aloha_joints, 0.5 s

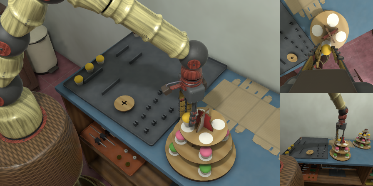R joints 50 26 9 96 0 49 -22, 420 -463 1026, 0 0 -100, -46 -89 0, 39. Torso joints 251. Base. Camera -144 -846 1899, 45 50 -74, 68 -73 -7
[0.871, 0.454, 0.155, 1.669, 0.001, 0.862, -0.391, 0.30, 0.251, 0.000, 0.000, 0.000]

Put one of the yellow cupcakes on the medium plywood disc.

[0.872, 0.468, 0.166, 1.670, -0.002, 0.835, -0.387, 0.30, 0.251, 0.000, 0.000, 0.000]
